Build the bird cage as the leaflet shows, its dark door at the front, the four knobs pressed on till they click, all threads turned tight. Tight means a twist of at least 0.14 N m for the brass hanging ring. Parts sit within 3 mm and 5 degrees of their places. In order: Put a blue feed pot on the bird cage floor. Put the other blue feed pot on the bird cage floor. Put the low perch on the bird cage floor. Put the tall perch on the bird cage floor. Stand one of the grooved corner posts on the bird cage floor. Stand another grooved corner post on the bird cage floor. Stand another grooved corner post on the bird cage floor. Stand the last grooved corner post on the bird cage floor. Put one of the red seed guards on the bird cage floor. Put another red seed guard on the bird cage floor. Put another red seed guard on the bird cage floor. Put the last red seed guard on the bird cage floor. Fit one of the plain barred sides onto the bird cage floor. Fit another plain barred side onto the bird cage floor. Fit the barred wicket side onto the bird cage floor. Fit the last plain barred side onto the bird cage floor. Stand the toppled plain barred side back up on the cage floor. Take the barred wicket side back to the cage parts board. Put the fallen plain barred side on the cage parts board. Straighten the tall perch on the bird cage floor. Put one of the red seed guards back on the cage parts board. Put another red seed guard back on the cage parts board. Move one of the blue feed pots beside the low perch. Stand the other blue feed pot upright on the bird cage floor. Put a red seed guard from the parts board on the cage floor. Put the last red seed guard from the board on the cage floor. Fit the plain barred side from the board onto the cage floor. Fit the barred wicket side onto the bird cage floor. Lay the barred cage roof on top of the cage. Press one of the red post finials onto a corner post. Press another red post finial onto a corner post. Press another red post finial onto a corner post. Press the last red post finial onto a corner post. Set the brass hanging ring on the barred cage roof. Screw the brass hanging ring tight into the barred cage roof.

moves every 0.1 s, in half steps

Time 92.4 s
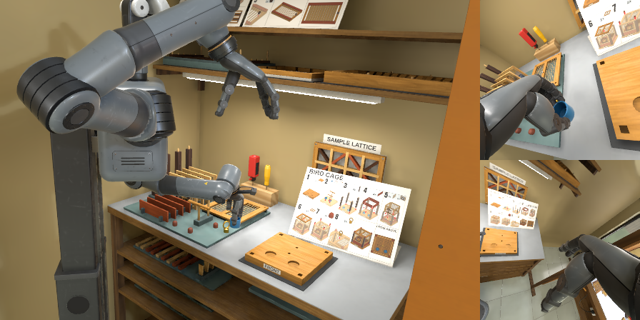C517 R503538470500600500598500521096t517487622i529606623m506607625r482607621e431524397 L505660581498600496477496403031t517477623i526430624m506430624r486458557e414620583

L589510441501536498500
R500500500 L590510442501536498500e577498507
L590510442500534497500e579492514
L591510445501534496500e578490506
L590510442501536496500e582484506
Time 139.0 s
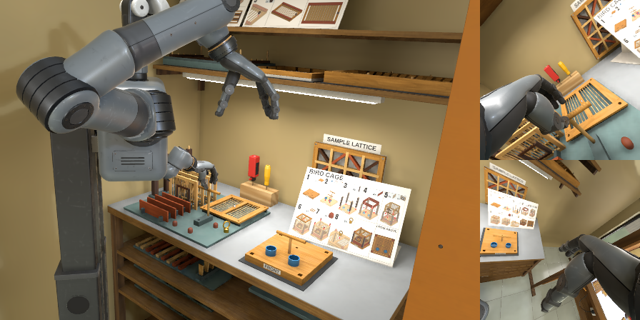C517 R503538469500600500598500521096t517487622i529606623m506607625r482607621e431524397 L474647635521594527442534426026t516474623i525432625m506432625r487460566e365577608

L500534500
L500518500
L500506500
hold
hold
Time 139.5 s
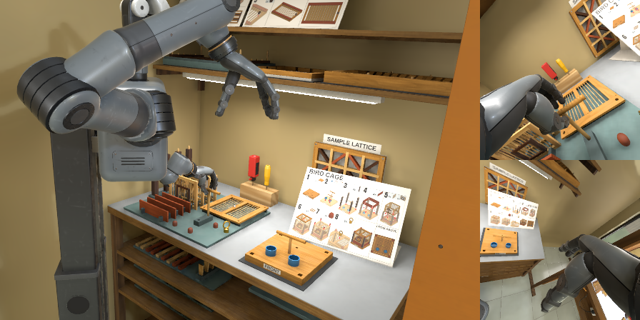C517 R503538470500600500598500521096t517487622i529606623m506607625r482607621e431524397 L474652635522594527442534426026t516474623i525432625m506432625r487460566e366580608

Lt501498500i500504500m500503500
Lt501495500i499506500m500505500
Li499506500m500505500
Lt500496500i499506500m500505500
Lt500497500i499506500m500505500
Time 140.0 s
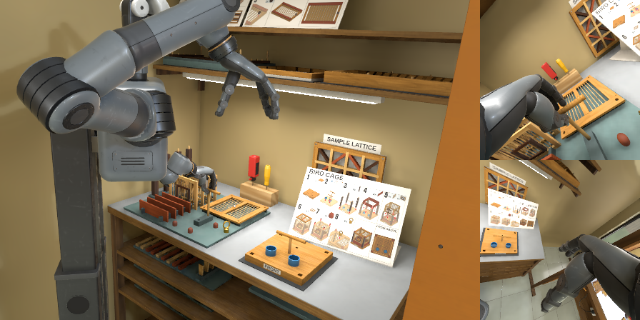C517 R503538470500600500598500521096t517487622i529606623m506607625r482607621e431524397 L474651635522594526442534426015t517470623i525438625m506438625r487460566e366580608

Lt500497500i499506499m500505500
Lt500496500i499507499m500505500
Lt500501500i500502500m500505500
Lt500495499i500503499m500503499
Lt502481494i499508497m500507496r500500498
